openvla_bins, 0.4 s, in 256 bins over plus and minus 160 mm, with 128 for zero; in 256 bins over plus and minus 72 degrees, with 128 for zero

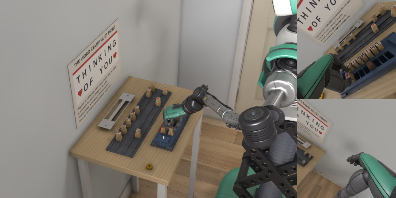R 244 -458 1703, 0 80 60, -93 -23 30, 96, tips 15 -12 123, 21 106 124, 4 106 125, -13 107 122, -28 104 102. L 93 116 1581, -8 82 57, 93 27 -26, 4, tips 15 -34 124, 16 -60 125, 7 -45 63, -10 -43 56, -22 -42 51. Base. Camera 1939, 0 -80 -60

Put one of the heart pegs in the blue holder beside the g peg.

128 128 128 128 128 128 255 128 128 128 128 128 128 128 128 128 128 128 128 128 128 128 129 131 129 134 127 129 0 128 128 128 128 128 128 128 128 128 128 128 128 128 128 128 128 128 128
